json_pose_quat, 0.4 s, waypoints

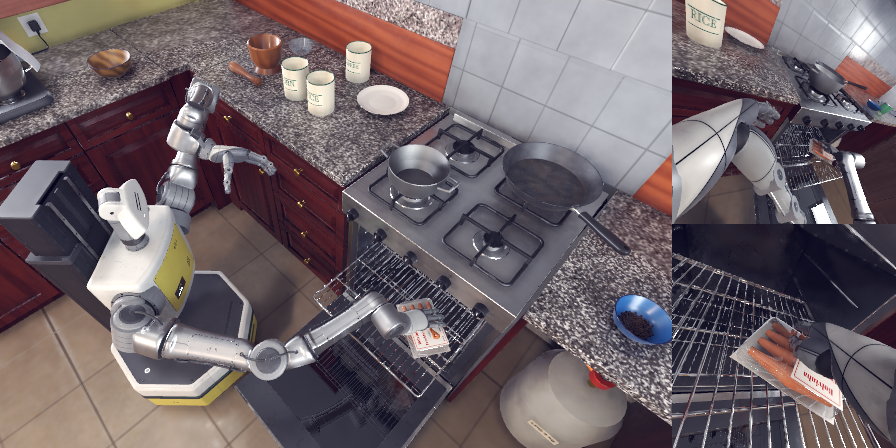R 893 -131 558, -1 14 -99, 95 30 3, 40, tips 30 104 101, 29 155 105, 5 166 110, -21 156 105. L 394 151 949, 53 -69 -50, -73 -66 14, 104, tips 7 27 125, 25 -129 125, 7 -129 125, -11 -129 121. Camera 650 -646 1732, 0 63 -78, 100 1 0
{"right": {"position": [0.893, -0.131, 0.558], "rotation": [0.048, -0.589, -0.805, -0.054], "gripper": 0.040, "thumb": [0.030, 0.104, 0.101], "index": [0.029, 0.155, 0.105], "middle": [0.005, 0.166, 0.110], "ring": [-0.021, 0.156, 0.105]}, "left": {"position": [0.394, 0.151, 0.949], "rotation": [0.258, 0.805, -0.318, 0.430], "gripper": 0.104, "thumb": [0.007, 0.027, 0.125], "index": [0.025, -0.129, 0.125], "middle": [0.007, -0.129, 0.125], "ring": [-0.011, -0.129, 0.121]}}

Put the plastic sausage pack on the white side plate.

{"right": {"position": [0.846, -0.144, 0.572], "rotation": [0.046, -0.532, -0.842, 0.073], "gripper": 0.039, "index": [0.029, 0.154, 0.106], "ring": [-0.018, 0.150, 0.111]}, "left": {"position": [0.394, 0.150, 0.949], "rotation": [0.257, 0.805, -0.319, 0.430], "index": [0.025, -0.129, 0.124], "ring": [-0.012, -0.129, 0.121]}}
